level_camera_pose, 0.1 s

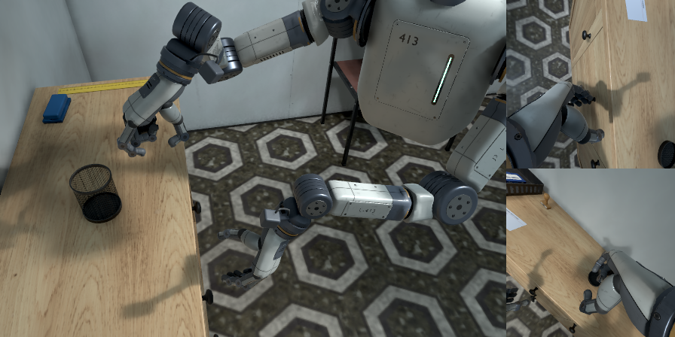R -167 481 524, 4 100 -8, -90 0 -44, 25, tips 16 19 106, 16 74 108, 6 44 74, -10 40 66, -21 39 59. L -52 680 438, -82 48 33, -14 -71 69, 66, tips 15 -6 124, 21 -87 126, 4 -87 125, -12 -88 122, -28 -89 109. Camera 909, 0 71 71, 100 0 0
R458620381504600492410500456025t500500500i500500500m500500500r500500500l500500500 L487670359418548533486429569066t500500500i500500500m500500500r500500500l500500500

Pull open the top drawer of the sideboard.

R458625381m500500501l499500501 L487675359418548533486429569066m500501500
